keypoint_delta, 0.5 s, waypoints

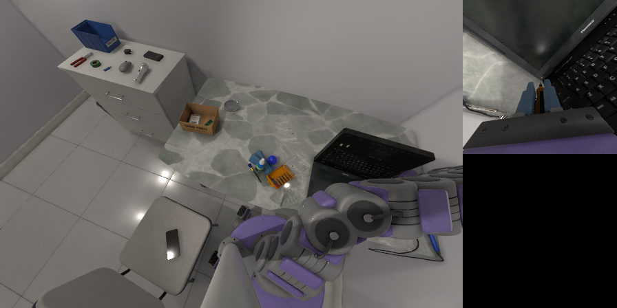R 739 709 195, 8 97 21, -52 -14 85, 19. Base. Camera 796, 0 89 45, 100 0 0

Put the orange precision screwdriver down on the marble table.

R496480484485498521507502489 B500500500
